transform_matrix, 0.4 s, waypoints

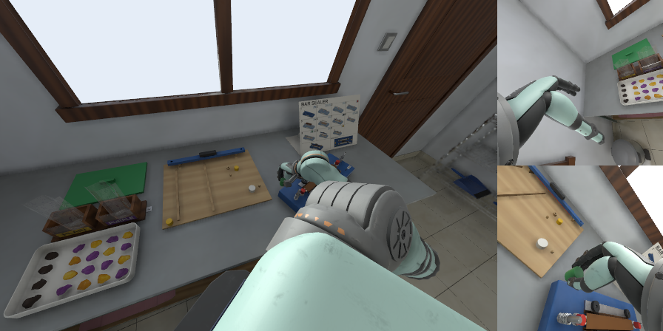R 201 -490 939, 1 0 -100, 84 -54 0, 17, tips 13 23 104, 20 52 106, 5 53 105. L 385 328 1344, 0 0 -100, -100 0 0, 81, tips 13 10 103, 18 -89 104, 3 -90 105. Base. Head -52 44. Camera 69 -65 1449, 41 -57 -72, -79 -62 4
right matrix: 0.537 0.843 0.005 0.201 0.843 -0.537 0.003 -0.490 0.005 0.003 -1.000 0.939; gripper: 0.017; thumb: 0.013 0.023 0.104; index: 0.020 0.052 0.106; middle: 0.005 0.053 0.105
left matrix: -0.001 -1.000 0.001 0.385 -1.000 0.001 -0.001 0.328 0.001 -0.001 -1.000 1.344; gripper: 0.081; thumb: 0.013 0.010 0.103; index: 0.018 -0.089 0.104; middle: 0.003 -0.090 0.105
base: 0.000 0.000 0.000
head: -0.906 0.767

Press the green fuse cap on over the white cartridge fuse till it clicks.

right matrix: 0.629 0.778 -0.001 0.089 0.778 -0.629 0.005 -0.532 0.003 -0.004 -1.000 0.953; gripper: 0.002; thumb: 0.014 0.030 0.103; index: 0.019 0.047 0.105; middle: 0.005 0.049 0.104
left matrix: 0.000 -1.000 0.001 0.385 -1.000 0.000 -0.002 0.328 0.002 -0.001 -1.000 1.345
